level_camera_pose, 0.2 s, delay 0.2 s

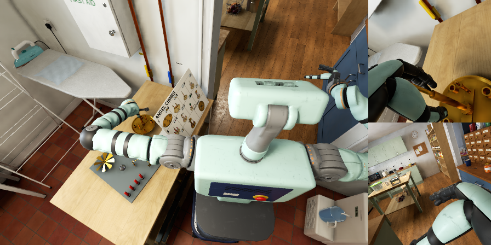R 535 570 618, -52 37 77, 82 -3 57, 81, tips 13 -10 103, 18 89 104, 3 90 105. L -339 877 653, 1 100 -1, 36 -2 -93, 32, tips 13 -17 104, 20 -62 106, 5 -62 105. Base. Camera 1871, -5 83 55, 100 6 0
R634642404448537577582497557081t500500500i500500500m500500500 L415719413501600499536498407032t500500500i500500500m500500500 B500500500

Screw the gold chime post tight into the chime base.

R634643404 L415719414500600500593500462032
